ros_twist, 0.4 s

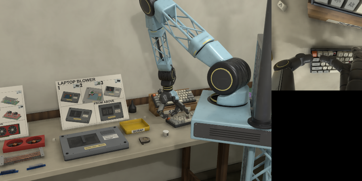R 395 -418 41, -6 -8 -100, -69 -72 10, 18, tips 0 -22 158, 30 114 166, 0 19 161, -30 113 166. Base. Camera 43 1181 744, 32 -90 -31, -94 -33 -2

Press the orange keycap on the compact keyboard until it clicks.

twist: {linear: {x: -0.020, y: -0.024, z: -0.002}, angular: {x: -0.06, y: 0.07, z: 0.00}}
gripper: {position: 0.018}
thumb: {thumb_x: 0.000, thumb_y: 0.000, thumb_z: 0.000}
index: {index_x: 0.000, index_y: 0.018, index_z: -0.013}
middle: {middle_x: 0.000, middle_y: 0.000, middle_z: 0.000}
ring: {ring_x: 0.000, ring_y: 0.021, ring_z: -0.014}
cmd_vel: {linear: {x: 0.000, y: 0.000}, angular: {z: 0.000}}
